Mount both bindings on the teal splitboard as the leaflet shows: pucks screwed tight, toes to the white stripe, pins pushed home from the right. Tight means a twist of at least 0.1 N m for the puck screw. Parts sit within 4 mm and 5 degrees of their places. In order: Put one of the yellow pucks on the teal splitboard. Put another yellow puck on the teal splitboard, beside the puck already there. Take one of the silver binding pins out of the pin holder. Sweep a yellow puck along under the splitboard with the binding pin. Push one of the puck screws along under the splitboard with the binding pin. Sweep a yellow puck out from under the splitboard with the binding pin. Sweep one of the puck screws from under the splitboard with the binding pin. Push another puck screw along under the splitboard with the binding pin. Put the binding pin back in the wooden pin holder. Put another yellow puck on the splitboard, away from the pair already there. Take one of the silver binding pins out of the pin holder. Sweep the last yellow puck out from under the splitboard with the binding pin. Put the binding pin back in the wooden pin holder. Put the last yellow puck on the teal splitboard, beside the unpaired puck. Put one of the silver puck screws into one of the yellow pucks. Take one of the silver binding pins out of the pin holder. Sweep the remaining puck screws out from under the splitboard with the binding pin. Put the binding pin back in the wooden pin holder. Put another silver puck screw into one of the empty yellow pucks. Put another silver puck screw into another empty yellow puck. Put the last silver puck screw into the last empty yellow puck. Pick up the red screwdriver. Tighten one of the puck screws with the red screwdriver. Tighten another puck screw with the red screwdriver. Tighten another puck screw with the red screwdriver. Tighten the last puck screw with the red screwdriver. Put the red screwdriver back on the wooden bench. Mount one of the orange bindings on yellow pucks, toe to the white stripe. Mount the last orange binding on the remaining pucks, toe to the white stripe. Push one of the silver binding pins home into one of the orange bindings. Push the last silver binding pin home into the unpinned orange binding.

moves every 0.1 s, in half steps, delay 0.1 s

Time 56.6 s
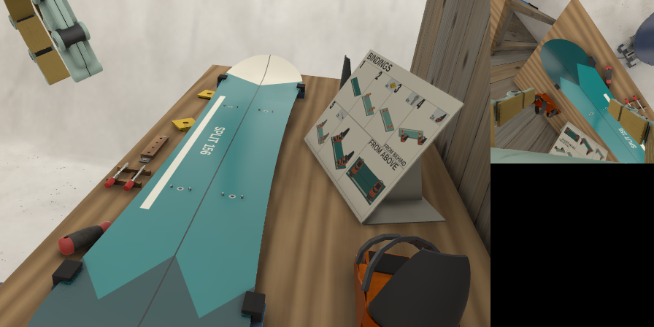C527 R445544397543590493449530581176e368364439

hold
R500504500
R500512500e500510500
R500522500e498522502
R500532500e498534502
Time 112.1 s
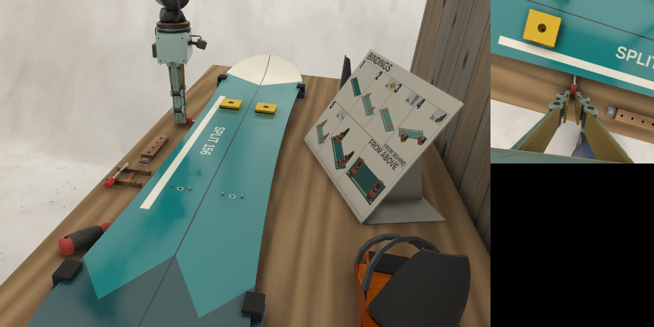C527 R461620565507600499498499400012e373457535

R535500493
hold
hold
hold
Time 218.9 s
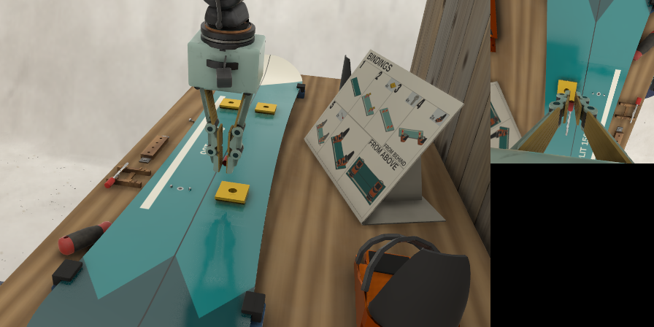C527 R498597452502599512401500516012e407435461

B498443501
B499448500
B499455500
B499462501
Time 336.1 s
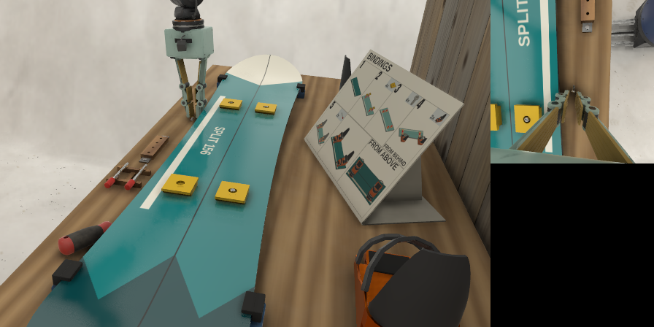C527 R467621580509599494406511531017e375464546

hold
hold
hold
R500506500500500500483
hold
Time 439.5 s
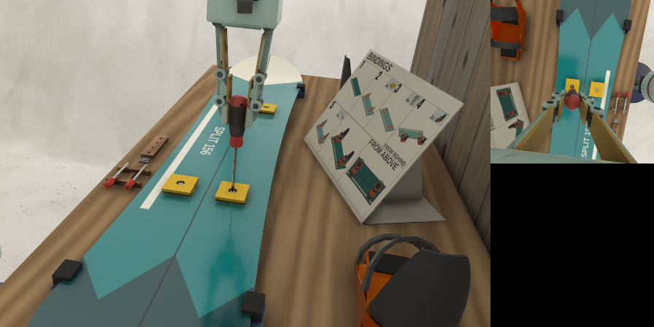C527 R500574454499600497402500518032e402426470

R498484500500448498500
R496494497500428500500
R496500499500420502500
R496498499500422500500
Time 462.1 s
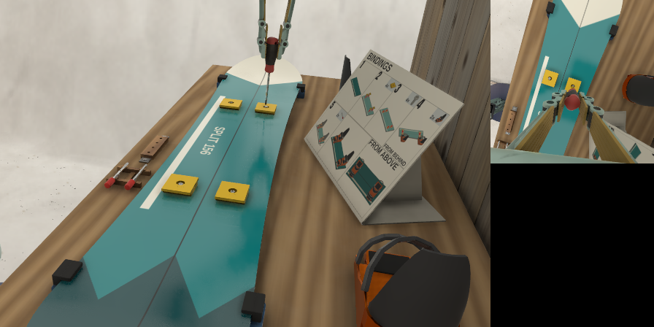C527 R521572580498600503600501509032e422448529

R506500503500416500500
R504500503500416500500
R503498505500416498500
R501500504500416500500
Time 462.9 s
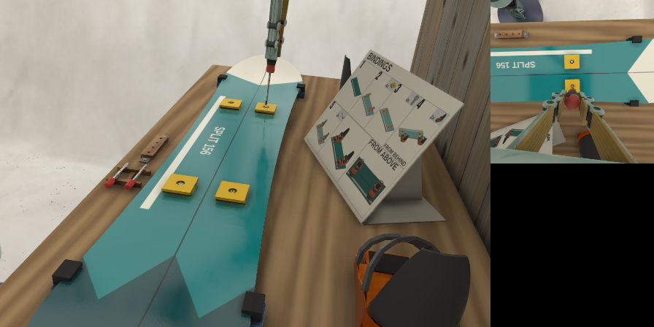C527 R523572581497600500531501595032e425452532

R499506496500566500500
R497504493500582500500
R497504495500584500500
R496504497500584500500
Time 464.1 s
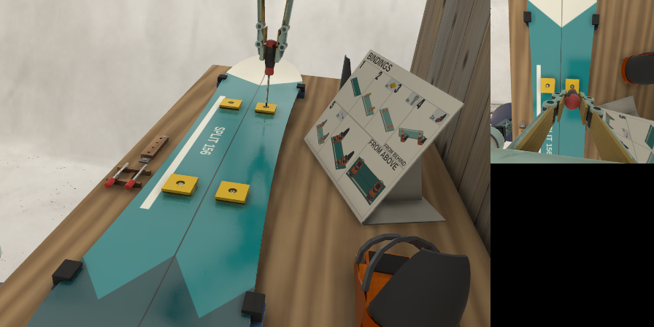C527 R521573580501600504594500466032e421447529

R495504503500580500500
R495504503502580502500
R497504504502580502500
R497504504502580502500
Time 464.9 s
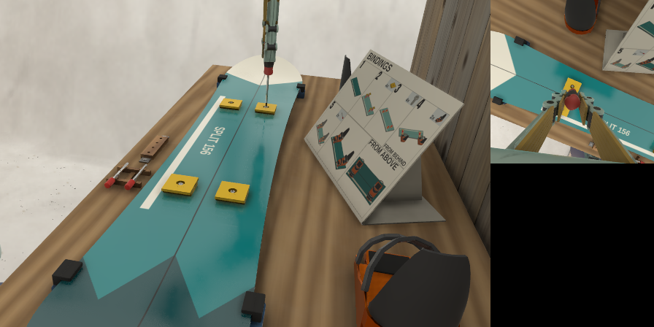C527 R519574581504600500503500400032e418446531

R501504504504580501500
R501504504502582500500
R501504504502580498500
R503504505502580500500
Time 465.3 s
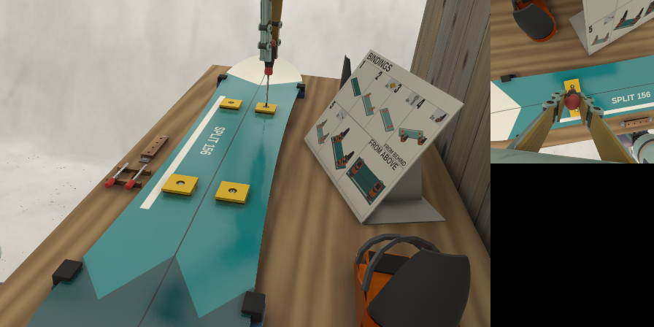C527 R520574582504600499446501416032e419447532

R505504505502580500500
R506504503502580500500
R504504503502582498500
R504504501502582498500
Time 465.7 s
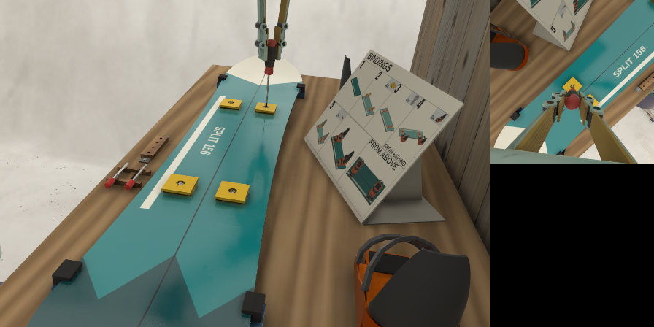C527 R521574583502600497408500461032e421449534

R506504501502582498500
R506504501500584500500
R504504501500584498500
R504504501500564498500
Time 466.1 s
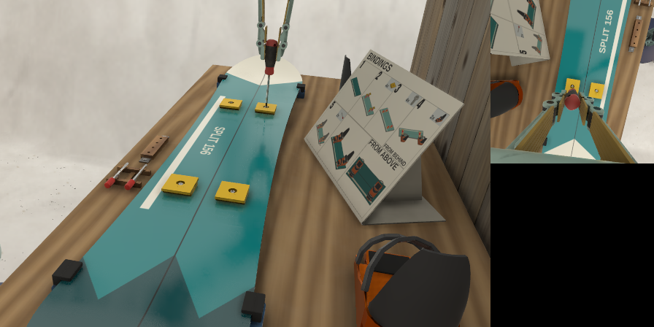C527 R522574583500600496402501521032e422451534

R502504498500530498500
R502504500
hold
R502504500500500500500
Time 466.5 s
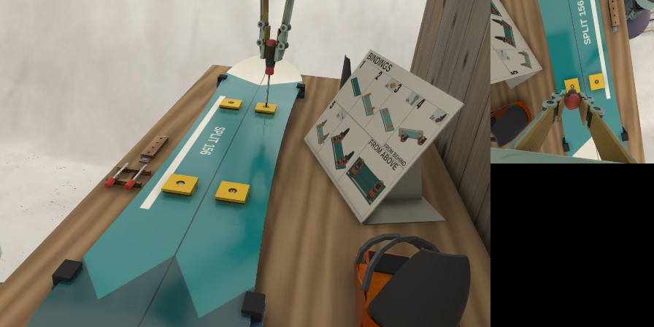C527 R522574583499600496413501549032e423452534

hold
hold
R498494500500486498500
R498484500500468498500
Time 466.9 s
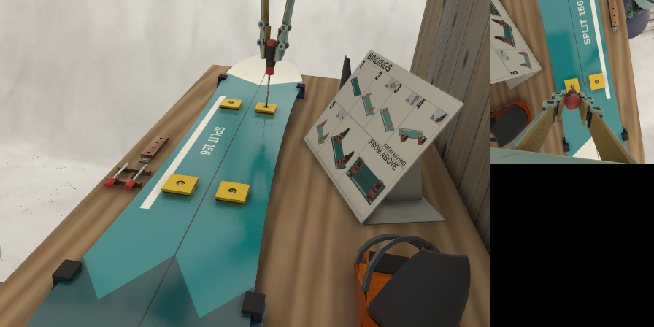C527 R522574583499600496413501549032e423452534

R498484500500446500500
R498492502500428500500
R496502501500418500500
R494498499500418500500
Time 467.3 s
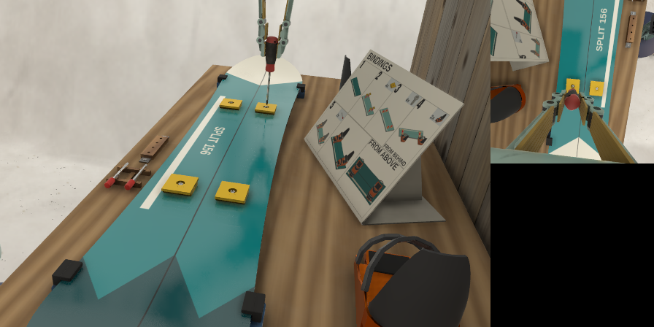C527 R522572583501600497401501514032e421450534

R494498499500420500500
R496500499500420502500
R496500497500418500500
R497498495500418500500
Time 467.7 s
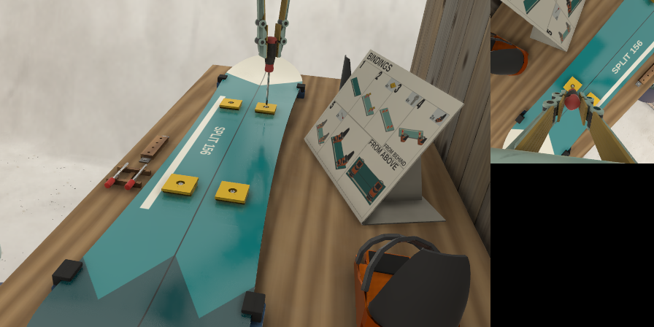C527 R520572583502600498411501455032e420448533

R497496495500420500500
R498500498500420500500
R499502496500420500500
R499500496500422500500
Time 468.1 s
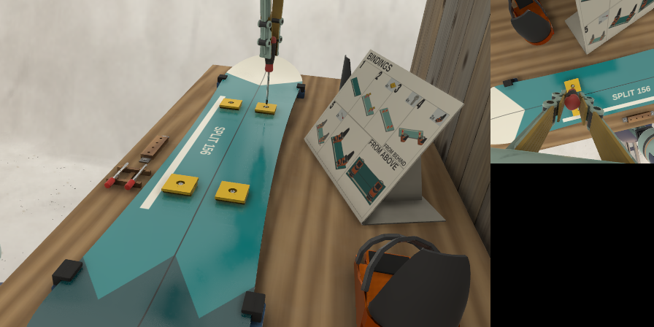C527 R520572582504600499453501412032e418446532

R499498494500422500500
R501500494498422500500
R501500494500422500500
R503500496500422500500
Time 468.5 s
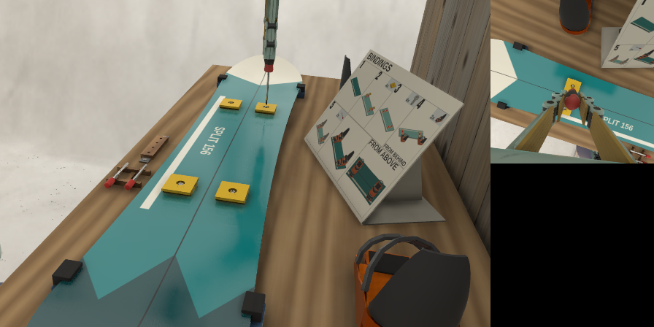C527 R520572581504600501510501400032e418446530

R503500496500420500500
R502500498500420500500
R503500496500422500500
R503498496500422500500
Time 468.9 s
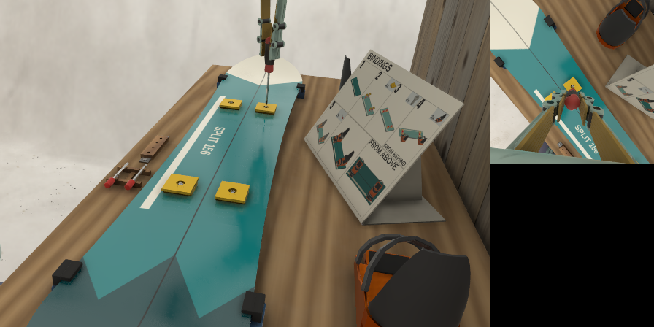C527 R520572580502600503564501423032e419446529

R502500498500420500500
R504500501500418500500
R506500499500418500500
R506500499500418500500
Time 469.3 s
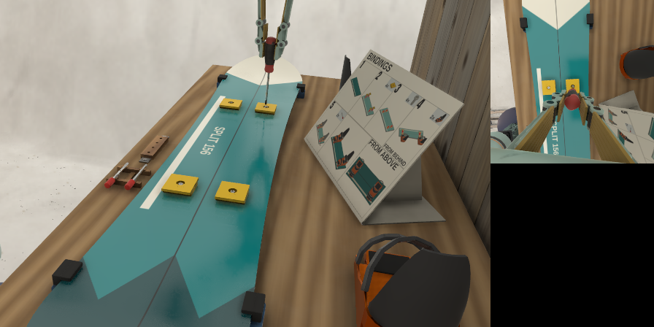C527 R521572580500600504596501472032e420447529

R504500499500418498500
R504498501500418498500
R504498503500420498500
R504500503498420500500
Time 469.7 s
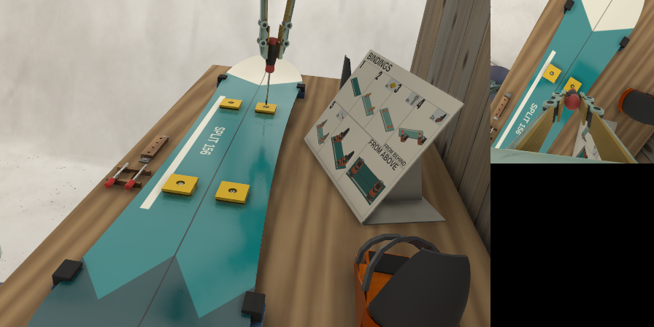C527 R522571580498600503595500532032e422449529

R504500503498418500500
R503500505500416500500
R503502505500418500500
R500510502500446500500
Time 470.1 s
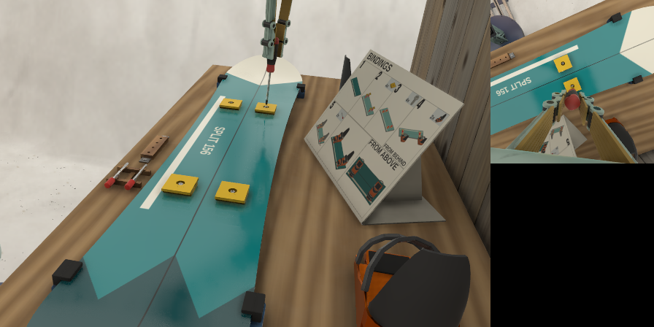C527 R523571580497600501559501581032e424451531

R500516500500484500500
R498514498500530500500
R498506498500564500500
R496504497500582500500
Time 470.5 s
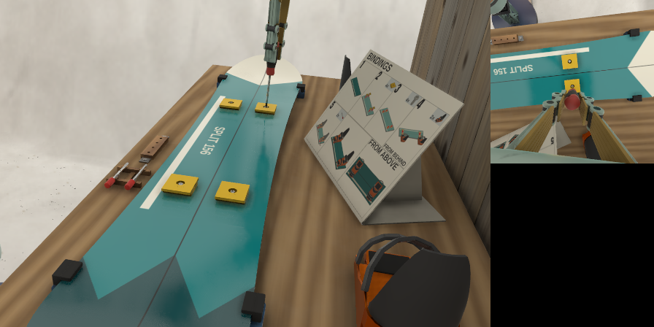C527 R523574580497600501552501586032e424451531

R496504497500586500500
R496504497500584500500
R496504497502582500500
R498504500502582502500
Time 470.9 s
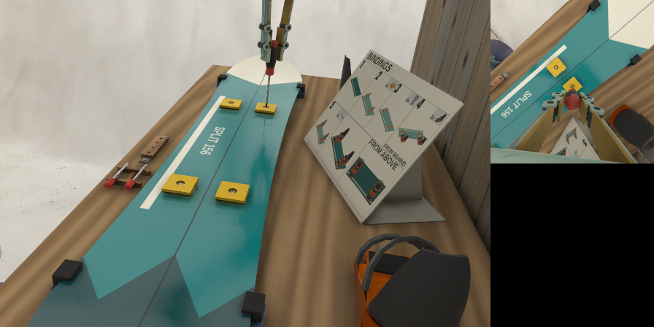C527 R522574580499600502589500547032e423450530

R496504499500584502500
R496504501500584500500
R494504501500582500500
R496504501502580500500
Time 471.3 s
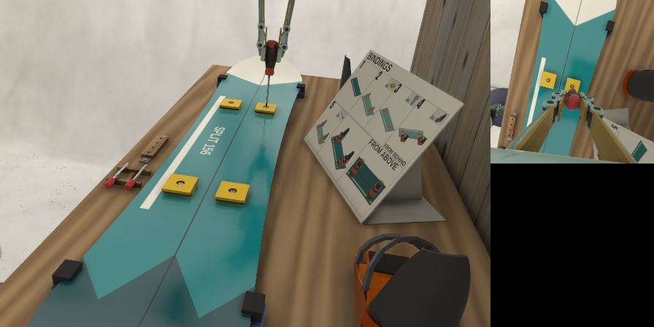C527 R521574580500600503599500487032e421448529

R498504502502580502500
R497504504502580502500
R497504504500580502500
R497504504500580500500
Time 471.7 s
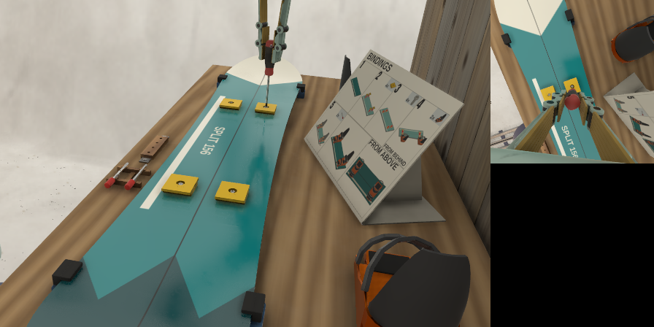C527 R520574580502600503575501434032e420447529

R497504504502580500500
R497504504502578500500
R499504506502580500500
R499504506502580500500
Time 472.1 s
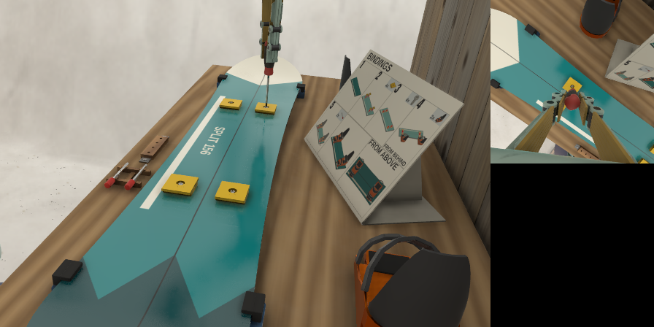C527 R520574581503600501526500403032e419446530

R501504504502580500500
R501504504502580500500
R501504504502580500500
R503504505502580500500
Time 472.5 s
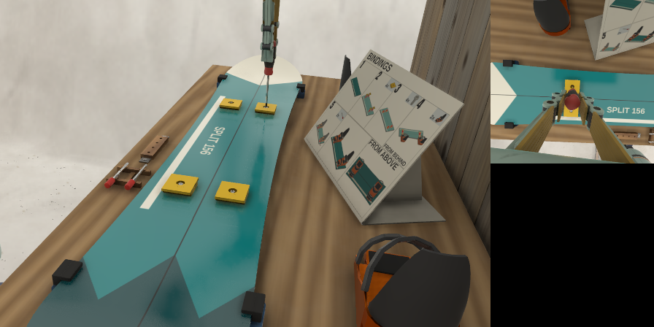C527 R520574582504600499467500406032e419447532

R504504503502580500500
R504504503502580500500
R504504503502582498500
R504504503500582498500
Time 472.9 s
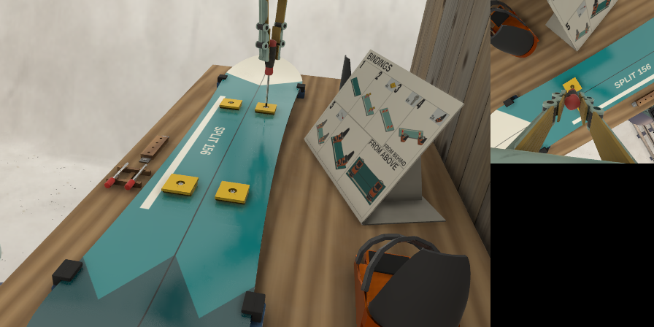C527 R521574582502600497420500440032e420449533

R504504503500582500500
R504504503500582498500
R504504501502584498500
R504504499502584498500
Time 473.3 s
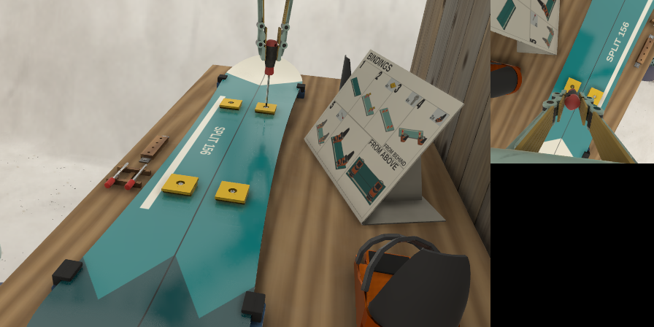C527 R521574583501600496400500497032e422451534

R506504499500584500500
R504504501500560500500
R502504500500526498500
hold
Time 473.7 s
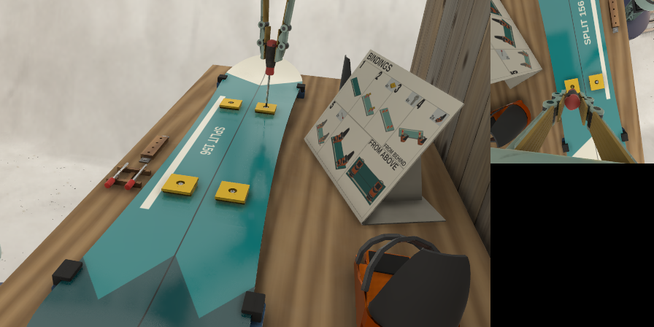C527 R522574583498600496414500551032e424452534

hold
R502494500500486500500
R500484502500468502500
R498484502498444500500
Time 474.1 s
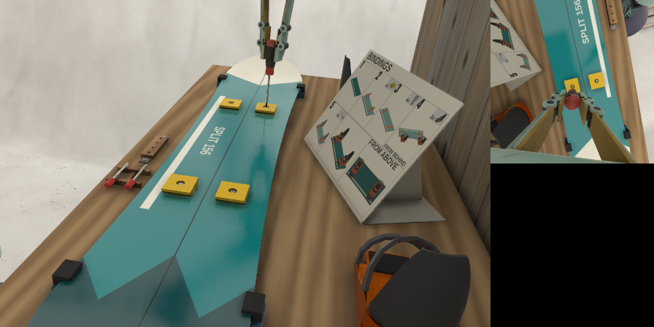C527 R522574583499600497413501550032e423452534

R496492501498426500500
R494500501500418500500
R496500499500418500500
R496498499500418500500
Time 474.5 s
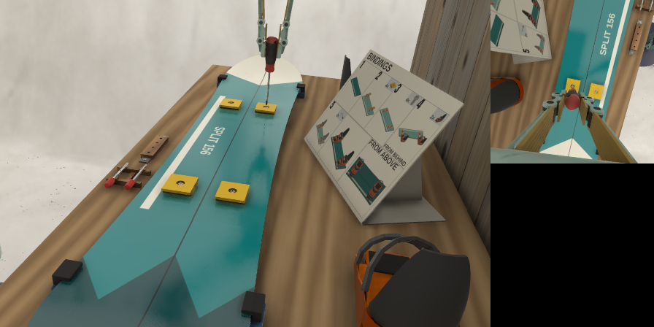C527 R521572583501600496400501502032e421450534

R496500497500418500500
R496500497500418500500
R496498497500418500500
R496498497500420500500
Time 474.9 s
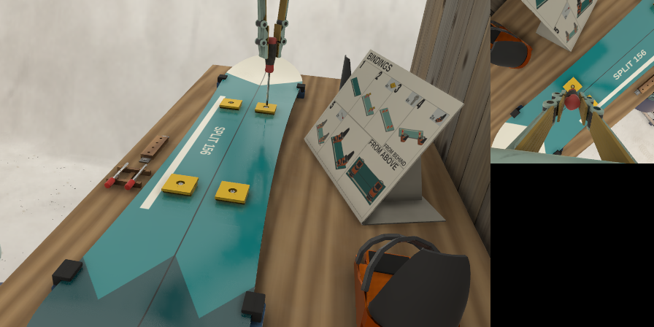C527 R521572582503600497417501444032e419448533

R497500495500422500500
R499500496500422500500
R499498496500420500500
R499500496500420502500
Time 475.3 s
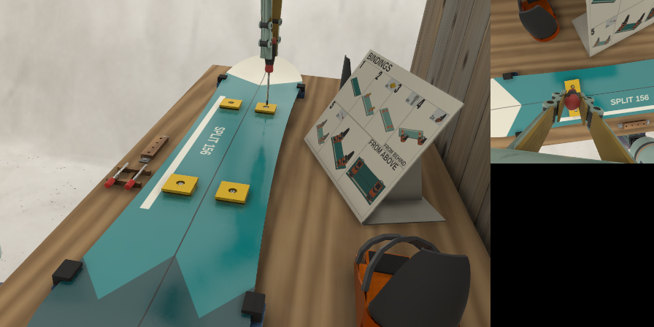C527 R520572582504600499463501407032e418446532

R499500496500422502500
R501500494500422500500
R503498494500422500500
R503500496500422500500
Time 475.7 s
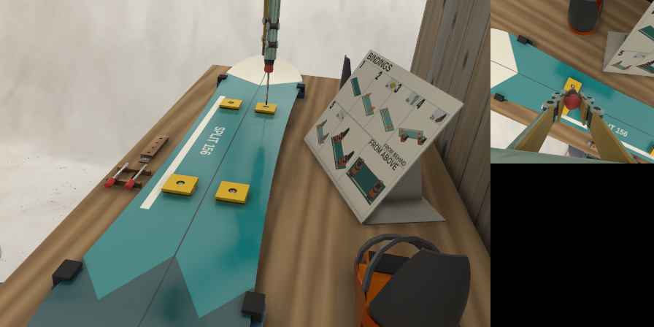C527 R520572581503600502521501402032e418446530

R502500498500422500500
R503500496500420500500
R503500496500420498500
R504500499500422500500
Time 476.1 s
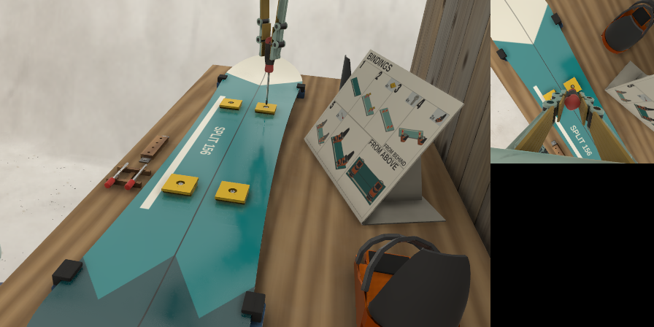C527 R520572580502600503572501430032e419446529

R504498499500422500500
R504500499500420500500
R504500499500420500500
R504500501500420500500
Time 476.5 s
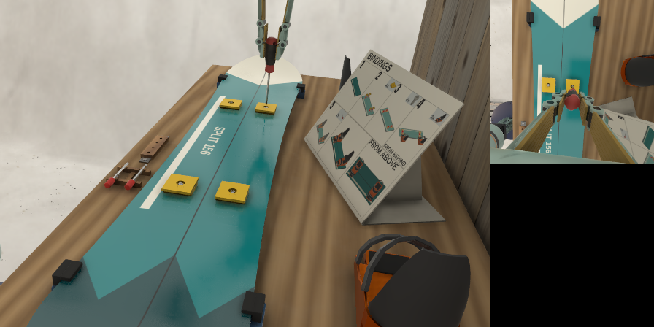C527 R521572580500600504598501483032e421447529

R504500501500418500500
R504500501500418498500
R506498501500418498500
R504500503500418500500
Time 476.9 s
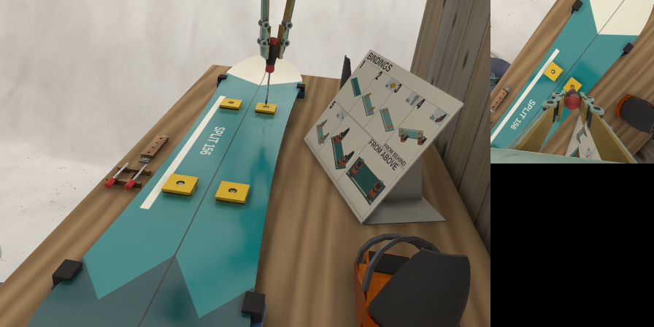C527 R522572580498600503591501542032e423449529

R503500505500418500500
R503502505500420500500
R502508502500446500500
R500518500500484500500
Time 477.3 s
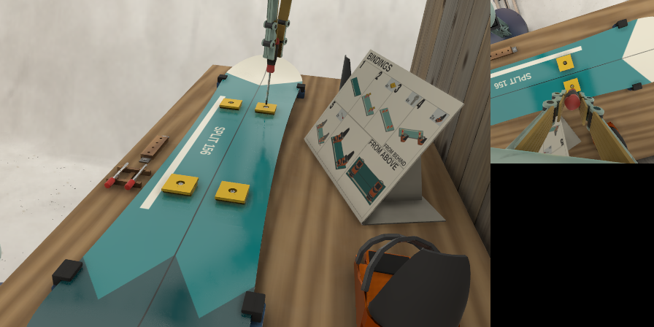C527 R523572580496600502550500586032e424451531

R498514500500528500500
R496506497500564500500
R496504497500580500500
R496504497500584500500
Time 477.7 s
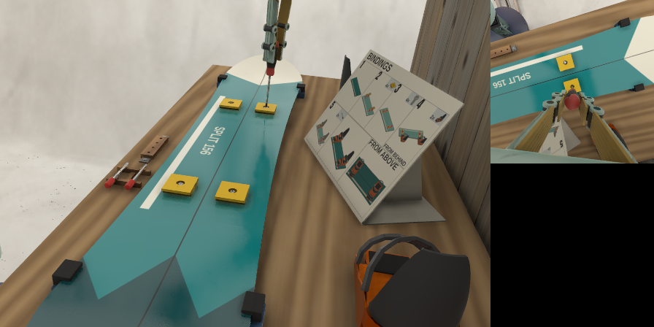C527 R523574580497600502562501579032e424451531

R496504497500582500500
R496504497502582500500
R496504499502582502500
R498504500500582502500
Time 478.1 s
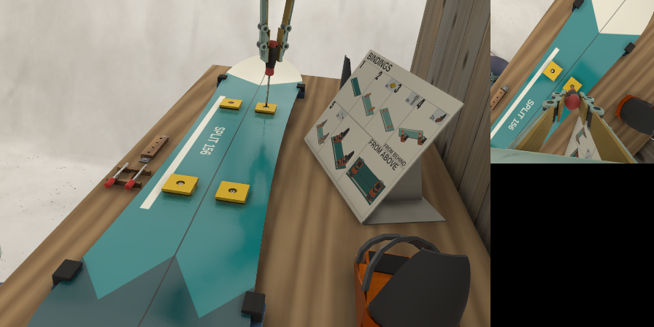C527 R522574580499600504596500529032e422449529

R496504501500582500500
R496504501500580500500
R496504501502578500500
R498504502502578502500
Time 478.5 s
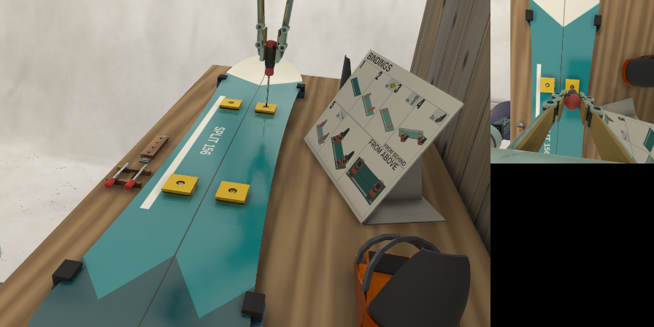C527 R521574580501600504595500469032e420447529

R498504502502580502500
R497504504500580502500
R495504505500578500500
R497504506500578500500
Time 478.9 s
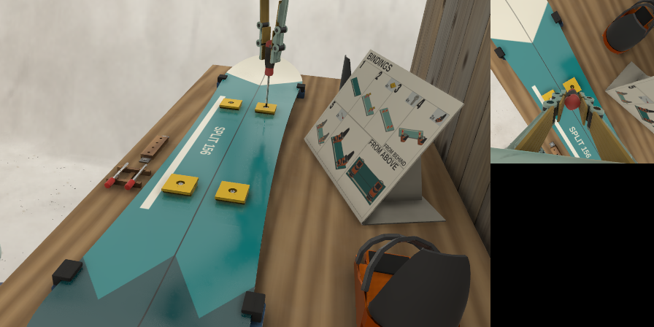C527 R520574580503600503562501421032e419446529

R499504504502578500500
R501502504502578502500
R499502504502578500500
R499504504502580500500
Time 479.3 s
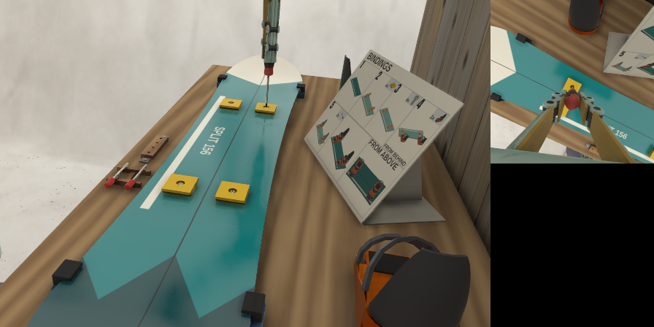C527 R520574581504600500508500400032e418446531

R499504504502580500500
R503502505502578500500
R503502505502578500500
R501502504502578498500
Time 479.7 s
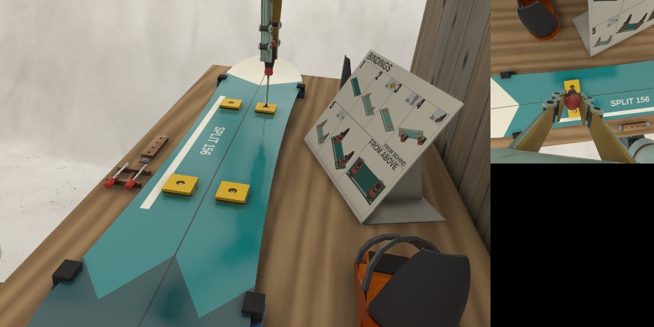C527 R520574582504600498451500413032e419447532

R503502505502580498500
R503502505502580500500
R506502503502580500500
R504502501502582498500
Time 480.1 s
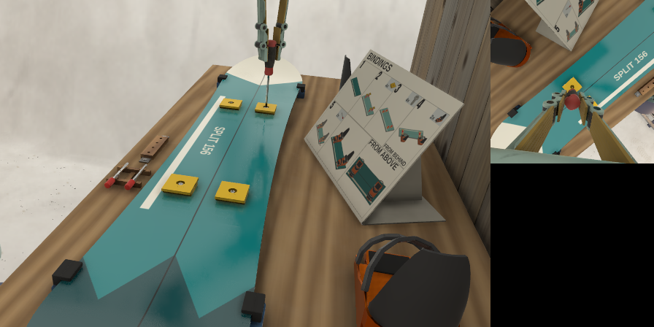C527 R521574583502600496411500455032e421449534

R504502501500584498500
R506502501500584498500
R506502501500584498500
R506502499500582498500
